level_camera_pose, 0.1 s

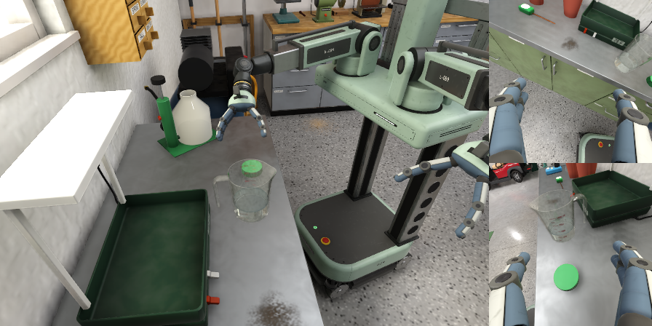R -32 493 780, -4 54 -84, -99 10 12, 126, tips 0 -72 146, 12 71 147, -12 71 147. L 354 435 410, -70 68 -23, -43 -14 89, 126, tips 0 75 145, 12 -74 147, -12 -74 147. Camera 1537, -3 62 79, 100 4 0
R492623445496554416401510512126t500500500i500500500m500500500 L589609353430568477457486589126t500500500i500500500m500500500

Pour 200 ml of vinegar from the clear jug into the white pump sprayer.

R494626430502551414400504500126
